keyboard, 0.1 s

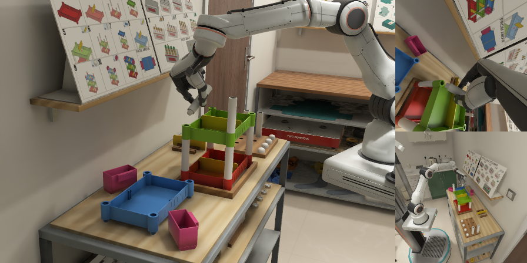R 10 360 1403, 32 87 38, -77 1 64, 8, tips 21 46 177, 22 88 179, 9 64 89, -14 60 79, -31 60 72. Base. Camera 667, 1 31 95, 100 -3 0

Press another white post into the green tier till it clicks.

> a1 s1 i3 q2 l2 x8
